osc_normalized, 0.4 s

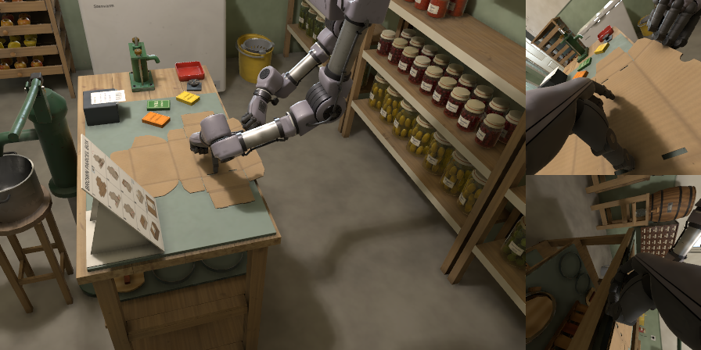R 226 -94 814, 71 0 -71, 1 100 0, 0, tips 17 39 108, 21 49 109, 5 44 68, -12 41 60, -27 39 55. L 373 25 825, 0 -1 -100, -14 99 -1, 73, tips 14 15 121, 26 -104 125, 5 -43 75, -11 -40 66, -27 -38 60. Base. Camera 588 1114 1726, -26 -71 -66, -95 30 6

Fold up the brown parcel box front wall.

[0.228, 0.015, 0.233, 0.013, 0.232, 0.006, 1.00, -0.001, -0.013, 0.000, 0.000, 0.021, 0.004, 0.000, 0.007, -0.016, 0.000, 0.008, -0.013, -0.001, 0.002, -0.013, 0.000, 0.000, 0.000, 0.000, 0.000, 0.000, -0.22, 0.000, 0.000, 0.000, 0.000, 0.000, 0.000, 0.000, 0.000, 0.000, 0.000, 0.000, 0.000, 0.000, 0.000, 0.000, 0.000, 0.000, 0.000]
